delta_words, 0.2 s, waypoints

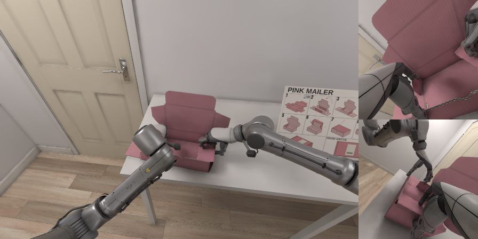R 126 582 445, -23 97 8, -91 -24 34, 23, tips 15 23 122, 17 77 122, 7 47 80, -11 44 68. L -71 571 469, 0 99 14, -4 14 -99, 100, tips 9 6 134, 25 -105 137, 5 -116 133, -11 -106 131. Base. Camera 643, 0 67 74, 100 0 0

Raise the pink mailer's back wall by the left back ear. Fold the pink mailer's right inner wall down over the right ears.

R down 2 away 1 tipnear 4 tipright 10 close 15t500504499i500497499m500499496r500500501 L left 1 down 11 tipnear 3 close 16t500495501i500500500m501507503r500500500 B500500500
